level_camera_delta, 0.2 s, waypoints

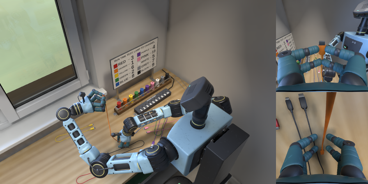R -125 1267 819, -29 95 5, -23 -13 97, 21, tips 19 -19 131, 19 18 131, -19 18 131, -19 -18 131. L -173 832 806, 88 0 48, 48 0 -88, 10, tips 19 13 108, 19 -13 108, -19 -6 109, -19 6 109. Base. Camera 1294, -1 70 71, 100 2 0

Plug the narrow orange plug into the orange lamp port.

R501499501487493499501t500500500i500501500m500501500r500499500 L500500500500500500490t500498499i500503498m500505497r500495497 B500500500
